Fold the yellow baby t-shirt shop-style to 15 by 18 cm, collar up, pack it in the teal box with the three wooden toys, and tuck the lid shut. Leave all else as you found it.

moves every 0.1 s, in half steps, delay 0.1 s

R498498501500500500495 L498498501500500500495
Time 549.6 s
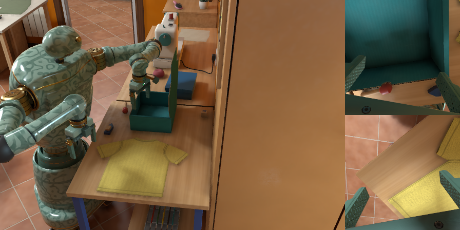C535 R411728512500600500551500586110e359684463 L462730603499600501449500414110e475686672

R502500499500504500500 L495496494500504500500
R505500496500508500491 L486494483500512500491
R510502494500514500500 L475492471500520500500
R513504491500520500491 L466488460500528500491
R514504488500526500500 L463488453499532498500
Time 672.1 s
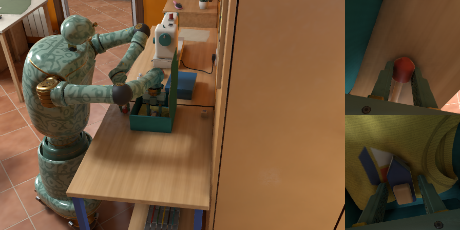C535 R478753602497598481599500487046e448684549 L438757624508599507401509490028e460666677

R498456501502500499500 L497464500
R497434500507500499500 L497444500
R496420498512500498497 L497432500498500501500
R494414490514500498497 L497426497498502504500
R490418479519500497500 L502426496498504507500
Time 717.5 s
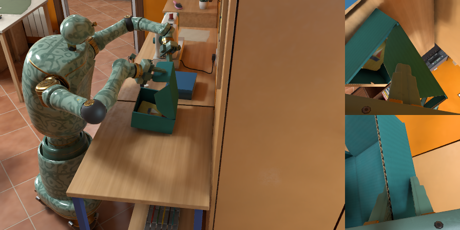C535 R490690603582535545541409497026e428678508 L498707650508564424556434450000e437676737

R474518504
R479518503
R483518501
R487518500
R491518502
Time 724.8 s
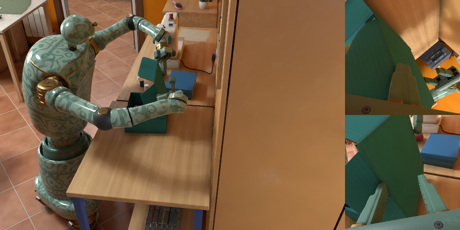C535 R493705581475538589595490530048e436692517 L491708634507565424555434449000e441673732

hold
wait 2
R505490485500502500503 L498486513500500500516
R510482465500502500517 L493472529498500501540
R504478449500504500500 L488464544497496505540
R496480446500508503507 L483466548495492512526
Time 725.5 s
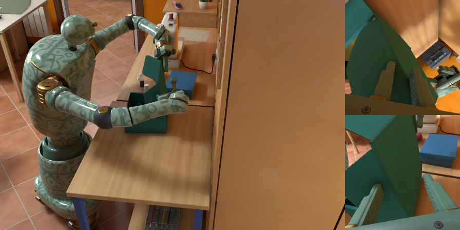C535 R494703576476537590595490529065e436690516 L490704638507564424556434450049e438672736

R488484455500510506500e475490464 L481476537491490521500
R484490472500512506506 L484486524488486526509
R483494486501514504500 L486492514486484530500
R481494490502514506505 L487492509486484530507
R481494490502514506500 L487494509488484529500e486518514
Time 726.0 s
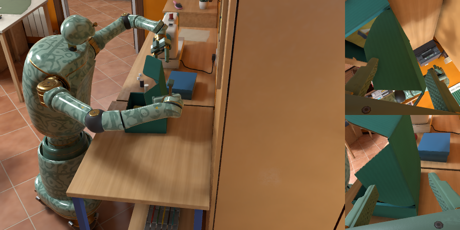C535 R491700567485536592598494518083e427690506 L486699646503557418575444464081e432675741

R482496494501516507505 L488494508488484529507e488520513
R482498497501516507500 L488494505488484529500e489522512
R480498498502514506505 L487494503488484529506e489522512
R480498498502514506500 L487498503488484529500
R480498501502514506506 L487496500488484529506
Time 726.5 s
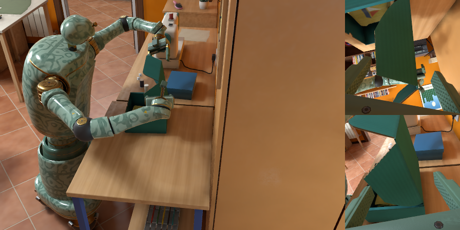C535 R486700566496534594600500504093e418693497 L483698648502549413592465483094e429680745

R476498502501514504500 L486498502488484529500
R476500502500514506504 L486500499488484529505
R477502504501514507500 L489502499486484527500
R477504504502514506504 L489504499486484527503
R475504505502514506500 L489506499488484529500
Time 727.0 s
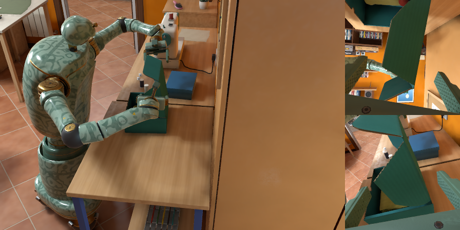C535 R481700567507533594599506490107e408695491 L480699648504539408599490501108e424683748

R475502505502514506500 L489508496489486528500
R480502504501510504500 L492506497491488521500
R486502502500506503500 L495504497493492514500
hold
hold
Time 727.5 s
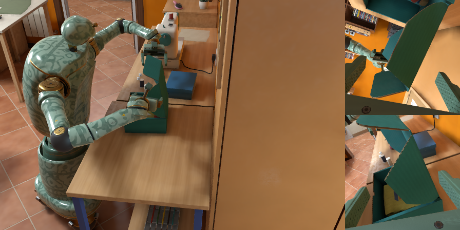C535 R476701568515532593598510481107e402695488 L478700647508532406599510511108e422684749

R500498500500500500500
hold
R500500503 L499500498500500500500
R506504513500500503500 L502504487500500503500e512506492
R515508527501500507500 L505510472501500507500e524512488
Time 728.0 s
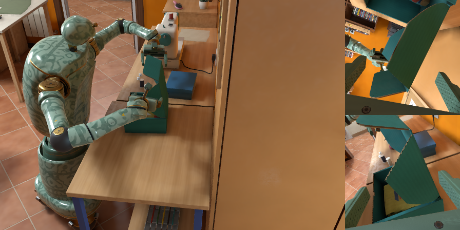C535 R476701569515532593597511480107e403694489 L478701646507533406599511511108e423685749

R516514544 L505516454e536510480
R514524559 L506522439e545514472
R509522566 L507520434
R506520566500500500497 L504520434498498501497
R507518560 L502520441
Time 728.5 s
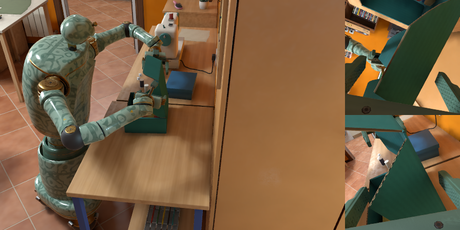C535 R480707585514532594597514481104e412697494 L480706630506533406598514512105e435688741

R506518553500502500497 L503520448499500498496
R502516546 L501516455
R501514538500500500497 L500514460500500500497
R503512529 L501510470
R504510523 L502508477
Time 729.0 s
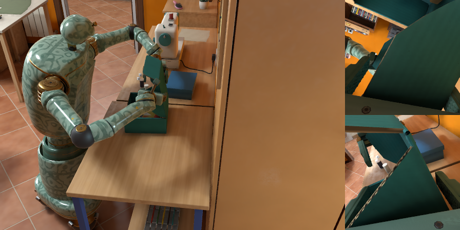C535 R482711596514532594597514481098e418699499 L480711618506533406598514511098e443688733

R500506516 L500506484
R499502508 L499502490
L499500496
hold
hold
R494502502499500493500 L494502500500498494500
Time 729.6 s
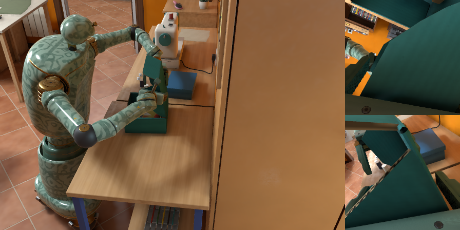C535 R482712598514532594597514481098e420700500 L481712616506532406598514511098e444688732

R488506502498500486500 L487504500500498487500
R483510501499500480500 L482510500500500479500
R477512501501500476500 L477514501499500474500
R476516499501500473500 L477516501498500473500
R477516501499500472500 L477518501499500474500
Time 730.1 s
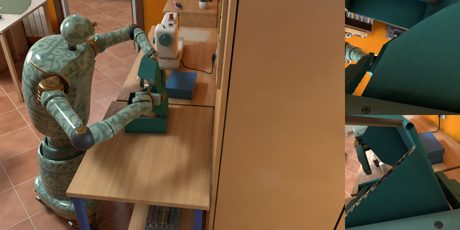C535 R478715599519530593598498481098e415703497 L477714616512530405599497512098e442689734

R480516501499502474500 L479518500501500476500
R483514501500500479500 L482516500500500479500
R490508501500500487500 L490508501500500487500
hold
hold
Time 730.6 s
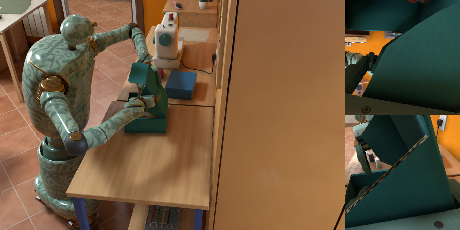C535 R474718599525527593596479480098e411706495 L473718616517527405597479511098e441687735

R493508501501500492500 L494508500498498491500
R486516502500500482500e486508493 L487516500499498480500
R484518500499500477500 L484518500499500477500
R486518502499500477500 L486518499500500479500
R486520502500500479500 L487520500500500479500
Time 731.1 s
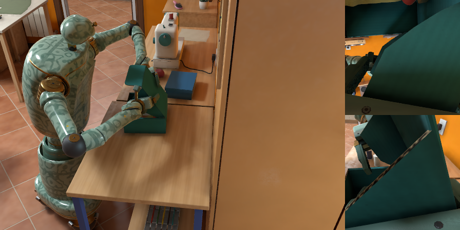C535 R472721599528524593592466481098e408708494 L470721616521524405593466512098e442680733

R487518500500500479500 L487520500500500479500
R490516501500502482500 L489518499500500482500
R494512500501502486500 L492514499498500486500
R497508500 L494508500499500493500
hold
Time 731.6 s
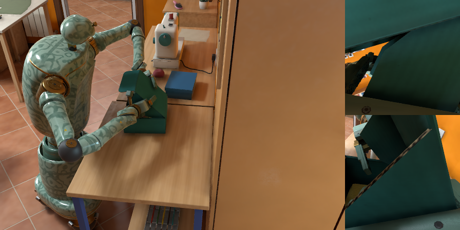C535 R469726599532519593585451481098e404713493 L468725616524519405586450512098e443681732

R498500501500500500500
hold
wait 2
R500498484 L500498513e484518519
R498498470 L501498528499500498500e466538540
R497498479 L494492539502502487503e454532547
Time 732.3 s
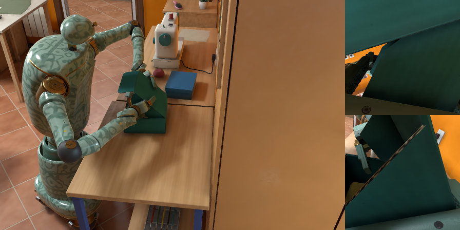C535 R469726597532520593585451481098e402713492 L468725618524519405586450512098e440685736

R499500493 L489486543508504475504
L487484540510506468500
L486482536508506467500
L487482537508506467500
L485484541508508467500
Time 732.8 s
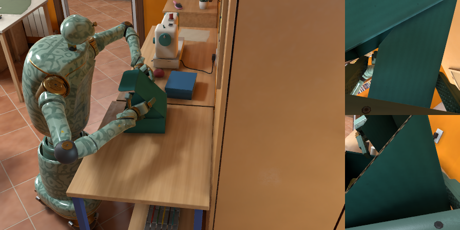C535 R469726595532520593585451481098e401713492 L465722629525520405571430504102e427686746

L479484544508508467500
L479484544508508467503
L490488532510510468500
L501492517510512468500
L512496511508514469500
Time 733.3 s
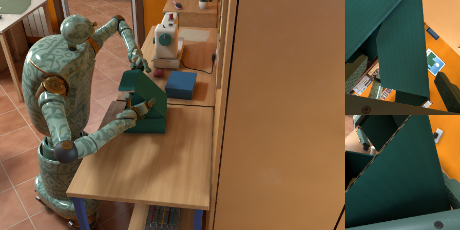C535 R469726595532520593585451481098e401713492 L462718640524519405545411493105e417680751

L521496509508514469500
Re500500500 L527496504508516469500e518494490
L530496501507516468500e522498486
L533498501505516469500e525498486
Re500502500 L534496500507516471500e527500485
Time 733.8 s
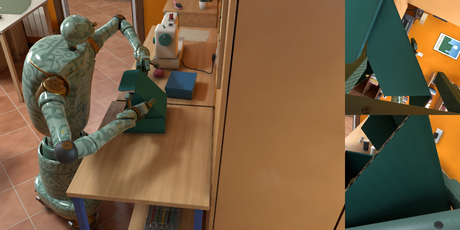C535 R469726595532520593585451481098e401713492 L469717641516520403515403483105e422678748

L534498500508516469500
L531498500505516469500
L528500499505514469500e524508485
L527502498505514469500
L523502499505514469500
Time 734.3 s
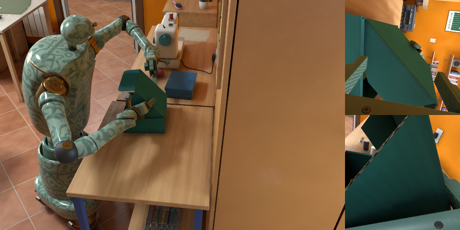C535 R469726595532520593585451481098e401713492 L478717641507522403484404477105e429679744

L524502498507514468500
L526502499507514468500
L526504499507514468500
L524506498507514468500
L526506496508514469500
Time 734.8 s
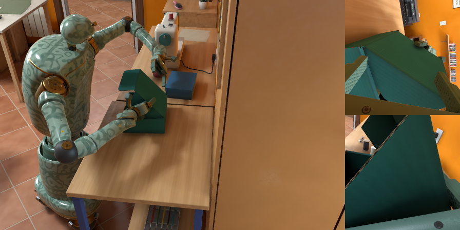C535 R469726595532520593585451481098e401713492 L485718641501526404452415476105e435679740

L526512488508512475500
L523518475504510480500
L512522453502504487500
L501522436
R499498498 L494522429
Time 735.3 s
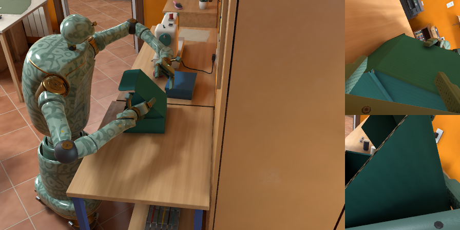C535 R469726595532520593585451481098e401713492 L490723633497531405436427478105e444681731

L494526431500498503500
L496522449500498506500
L496514467
L497506484
hold
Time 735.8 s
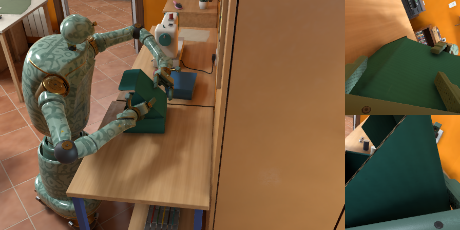C535 R469726595532520593585451481098e401713492 L489729619497531405437425478105e450684724

hold
hold
L493502501500500503500
R498500501500500500508 L488502502501500507500
L488502502501498507500
R497498497 L490502501
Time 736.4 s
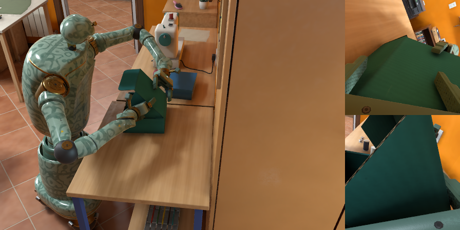C535 R469726595532520593585451481106e401713492 L488729619497531405440423477105e449684725

R493494482 L492502499500500503500
R487492466
R481488447
R477486436
R474486433
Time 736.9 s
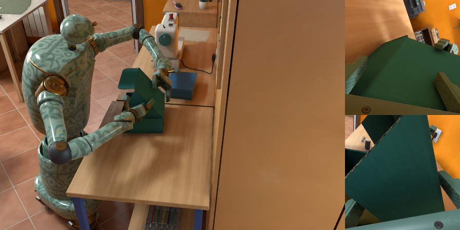C535 R466724586533520592585451481106e391710488 L487730619497531405442422477105e449684725

R475484434500498497495
R481470447495496497500
R490454464488496495495
R494440481478494493495
R496434493472492492500
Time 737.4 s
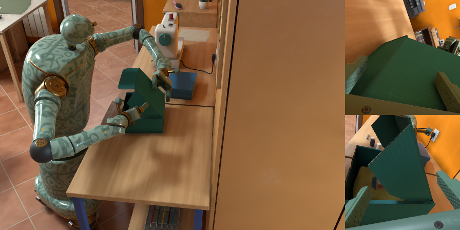C535 R461716572531525592584447486101e383701484 L487730619497531405442422477105e449684725

R499432498470492489500
R495434504468492488495
R492436515470492489500
R489440528471494491495
R487450540470494489500
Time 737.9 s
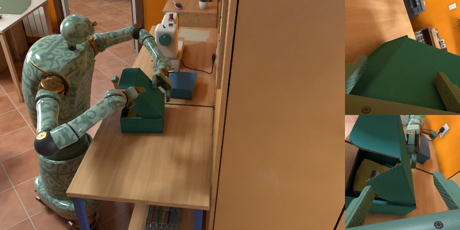C535 R460697574528547584579439509086e393694485 L487730619497531405442422477105e449684725

R483460548470492489495
R480476554470492489500
R478490558470492489495
R477496562472492489500
R476498568472492489495e566446546
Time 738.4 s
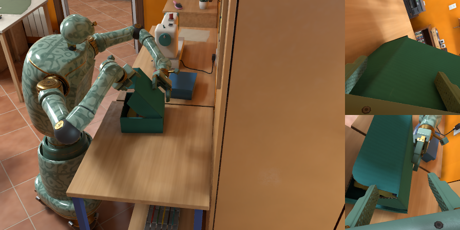C535 R456690588528567569571437532076e412684494 L487730619497531405442422477105e449684725

R475498569475494490500
R477498569479494491495
R477500569479494491500
R479504571481494493495
R479510571484496493500
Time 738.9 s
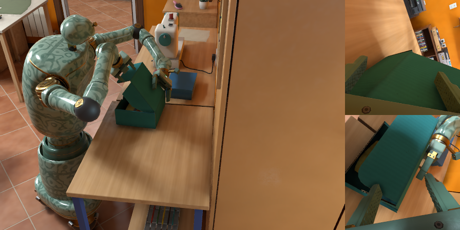C535 R449690607529579554564442550062e428669511 L486730619496531405442422477105e449684725

R480514569484496493495
R482520568486496493500
R486524567489496493495
R489522552493496495500
R492514533497498497495
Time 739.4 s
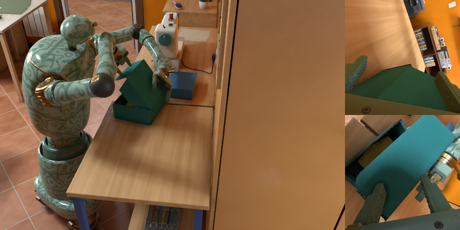C535 R445695625531585542559448561054e437659532 L486730619496531405441422477105e449684725

R495508515
R497504505502500499495
hold
R500500500500498500495
hold
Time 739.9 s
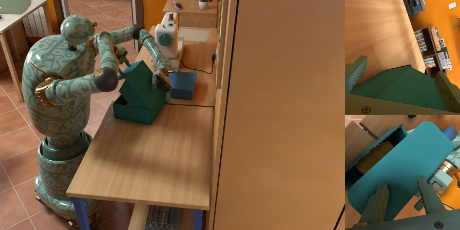C535 R444697628532585542558447562040e438659534 L486730619496531405441422477105e449684725

R500500500502500499495
hold
R498500501500500500495
hold
R500500500500500500495
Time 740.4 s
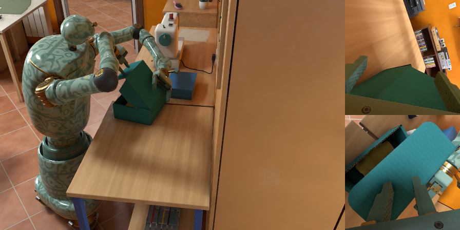C535 R444697628532585542558447562030e438659534 L486730619496531405441422477105e449684725

hold
R500500500500500500495
hold
R498500501502500499495
hold
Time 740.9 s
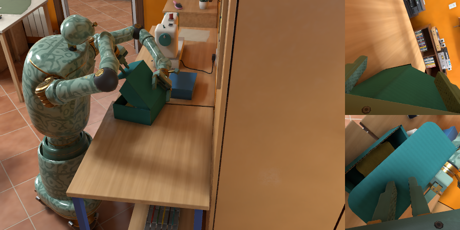C535 R444697628532585542558448562015e438659534 L486730619496531405441422477105e449684725

R500498500500500500495
hold
R500500500500500500497
hold
R497500500500500500497
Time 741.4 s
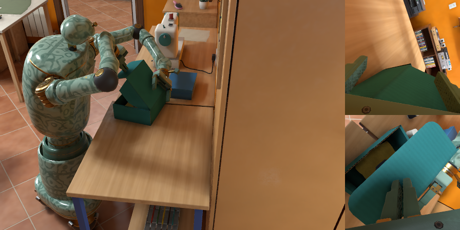C535 R444697628532585542558447562004e438659534 L486730619496531405442422477105e449684725

hold
hold
R500500500
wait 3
L505496506
L511494517
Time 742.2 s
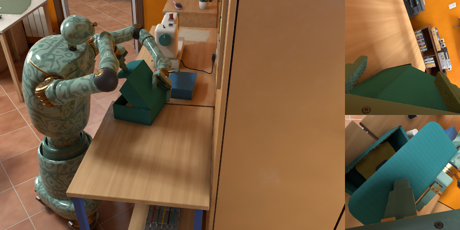C535 R444697628532585542558447562000e438659534 L487730619496531405441422477105e449684725

L512490526502500499500
L510490533503502500500
L504494536505506503500
L499496533512510505500
L495498525515512505500
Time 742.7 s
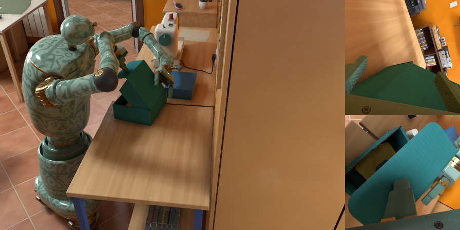C535 R444697628532585542558447562000e438659534 L489728627493534406442422477105e447680727

L493500519514514507500
L489502518514514507500
L487504516515514505500
L482510513515514505500e505492490
L481512511514512507500e505500493
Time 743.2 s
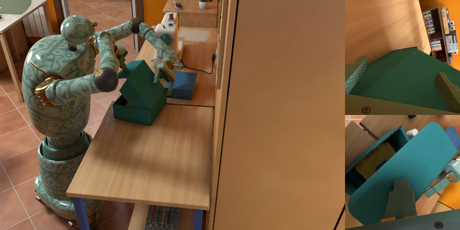C535 R444697628532585542558447562000e438659534 L487728632479545413443422473105e448675724

L484512509510510505500e503506497
L487508503507508502500e503506497
L491504502e502502499
hold
hold
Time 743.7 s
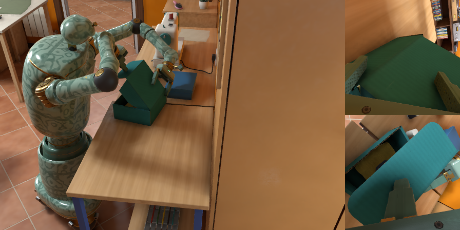C535 R444697628532585542558447562000e438659534 L484731634472550418444422472105e449676724

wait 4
R497504503500502500500
R494510502498506501500 L496500501500502497500
R491516505498508501500 L494500502499504496500
R490520506500506500500 L494502502498504494500
R489522509500506500500 L494502502496504493500
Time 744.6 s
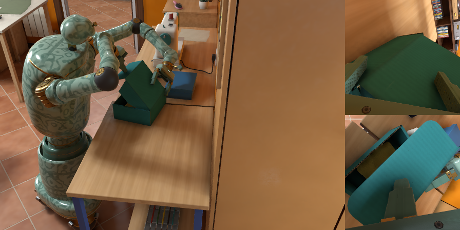C535 R442699628533585540561448560000e439659536 L483731634472550418441424473105e449676724

R489522509498504501500 L494502502496504493500
R489520509498504501500 L494502502498506491500
R489520509500504500500 L494502502498506491500
R489520509500504500500 L494502502498506491500
R489522509498504501500 L494502502498506491500
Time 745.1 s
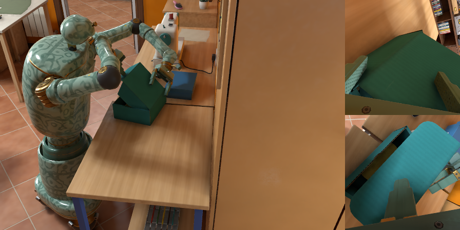C535 R439705631534586538564449558000e440659541 L482731635472550418435428478105e448677726

R489522509498504501500 L495504504498506491500
R489522509500504500500 L495504504496504493500
R491522508500506500500 L495502504495504491500
R491522508498506501500 L493502504497506490500
R491520508498506501500 L494502502498506491500
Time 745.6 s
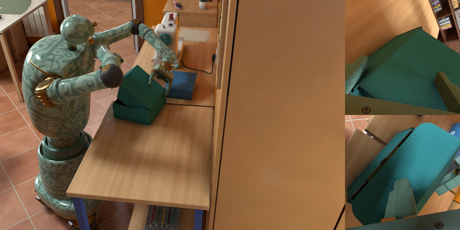C535 R436711633535587535567450555000e442660546 L481732636472550418428433484105e447678727

R492520509 L494504502498506491500
R494516508500504500500 L497502503498504494500
R497512505500504500500 L497502503499502496500
hold
hold
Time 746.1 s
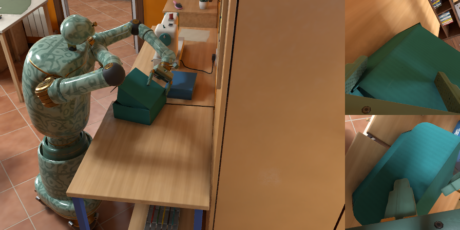C535 R434715634536587533570451553000e443661550 L480733636472550418423437488106e446679728

hold
R497496505498504501500
R492490509498506501500 L498500501
R490486516498508501500 L497500503
R490486519498510501500 L497500503
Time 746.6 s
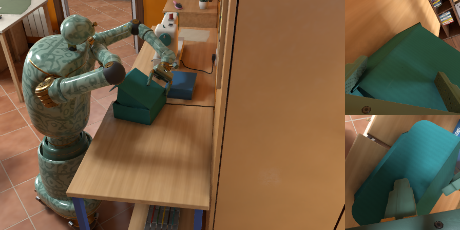C535 R434714636536588532572452551000e442659553 L480733636472550418423437488105e446679728

R492490525
R496494529500502500500 L498500501
R499498533
R500500531
R502500530 L498500501500502500500
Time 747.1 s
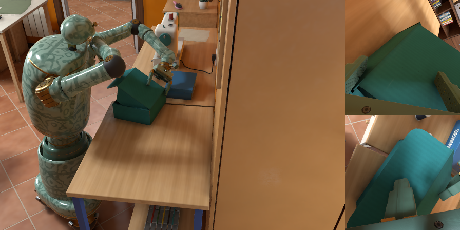C535 R433712643536588529574453548000e442657562 L480733637472550418423437488105e446679728

R502500530
R502500533500500500500
R502500533
R502504530
R503508529
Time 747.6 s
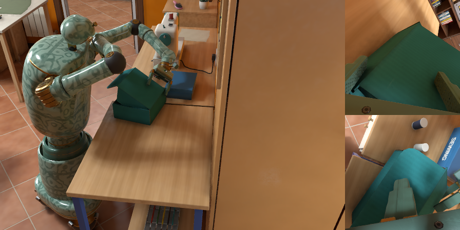C535 R434713652536588529574454548000e441658570 L480733637471550418424437488105e446679728

R504512526
R505514525
R510520515
R514524504e508522501
R519522497e510524494
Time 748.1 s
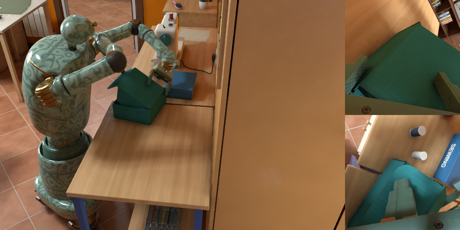C535 R436717658537588529574453549000e442661575 L480733637471550418423437488105e446679728

R522520495
R523516493
R525516492
R519512492
R513508494 L498500501500500497500
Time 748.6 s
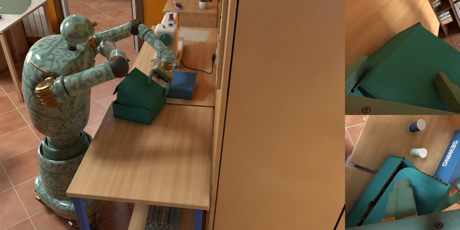C535 R442722656537588530574453549000e444665571 L480733637471550418423437489105e446679728

hold
R503502497
hold
hold
R500504500 L497500503500502500500
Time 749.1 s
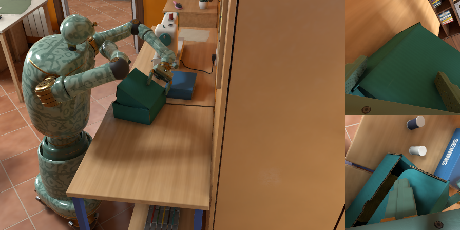C535 R443723656536588530574453549000e444666571 L480733637472550418423438489105e446679728

R500508503500502500500 L497500503499502498500
R500512503 L495500504500502497500
R498514501 L495502504499502496500
R496516501 L495502504498504494500
R496518501 L494502502498504494500
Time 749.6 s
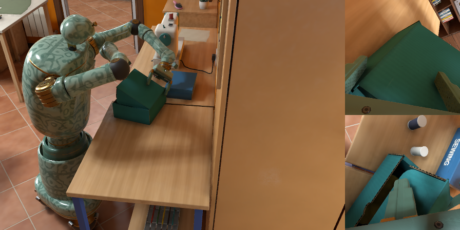C535 R442726656537588530574453548000e445667572 L479733638471550418420440491105e446679729

R497518500 L495502504498504494500
R497516500 L495502504499504496500
R497516500 L495502504499502496500
R497518500 L495502504498504494500
R498518501 L495502504498504494500
